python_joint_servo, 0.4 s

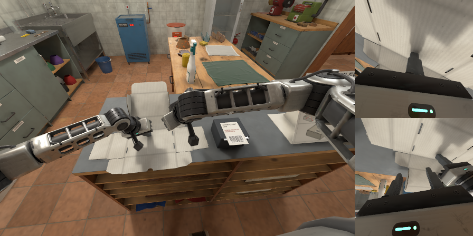R joints 79 34 -94 119 42 -77 65, 459 -63 136, 57 12 -81, -40 90 -15, 61. L joints 56 31 -79 92 53 -57 62, 504 55 17, 34 -33 -88, 6 94 -33, 0. Torso joints 449. Base. Head -10 46. Camera 117 -14 504, 69 -12 -72, -17 -98 0
right.servo_j([1.374, 0.596, -1.643, 2.081, 0.725, -1.345, 1.131])
right.gripper.move(0.061)
left.servo_j([0.986, 0.543, -1.375, 1.599, 0.922, -0.994, 1.079])
left.gripper.move(0.000)
torso.move(0.449)
base.move(0.000, 0.000, 0.000)
head.move(-0.173, 0.802)

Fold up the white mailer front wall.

right.servo_j([1.427, 0.603, -1.731, 2.162, 0.954, -1.308, 0.663])
right.gripper.move(0.080)
left.servo_j([0.973, 0.531, -1.388, 1.568, 0.925, -0.989, 1.069])
left.gripper.move(0.003)
torso.move(0.448)
